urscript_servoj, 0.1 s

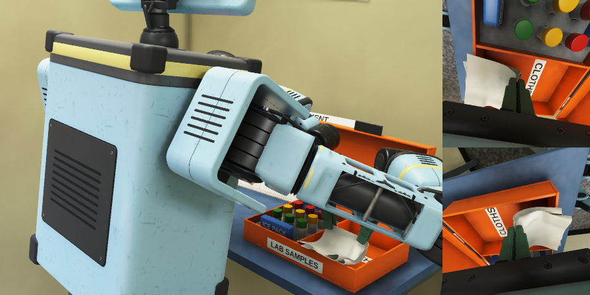R joints 66 51 -67 107 77 -74 -40, 443 -199 103, 9 33 -94, -100 1 -10, 2. L joints 105 -5 -118 78 99 -55 -10, 446 -101 103, 9 -15 -98, 100 0 9, 3. Torso joints 511. Base. Camera -537 -803 636, 64 72 -28, 75 -66 2
servoj([1.1487, 0.8835, -1.1659, 1.8671, 1.3500, -1.2920, -0.6968]) # right
rq_move(250) # right
servoj([1.8396, -0.0872, -2.0548, 1.3545, 1.7305, -0.9544, -0.1797]) # left
rq_move(248) # left
set_torso([0.511])
set_base([0.000, 0.000, 0.0000])

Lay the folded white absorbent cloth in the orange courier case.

servoj([1.1576, 0.8631, -1.1687, 1.8294, 1.3494, -1.2980, -0.7130]) # right
rq_move(253) # right
servoj([1.8267, -0.0921, -2.0496, 1.3101, 1.7482, -0.9703, -0.2226]) # left
rq_move(252) # left
set_base([0.000, 0.000, -0.0001])
